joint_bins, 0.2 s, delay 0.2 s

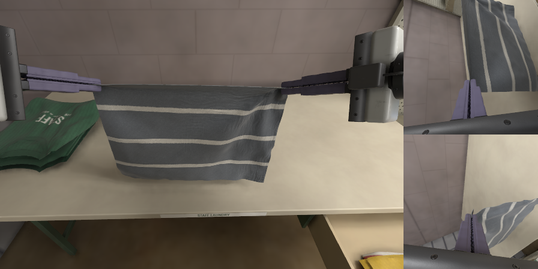R joints 42 38 -4 123 66 -86 113, 534 -185 1147, 70 55 -46, -54 -1 -84, 2. L joints 45 65 -16 124 80 -64 -60, 524 222 1158, 72 -51 -46, -54 -1 -84, 2. Torso joints 357. Base. Head 0 40. Camera 155 0 1336, 77 0 -64, 0 -100 0

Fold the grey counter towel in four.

123 125 125 120 124 135 120 0 124 123 123 120 124 133 121 0 128 128 128 128 128 128
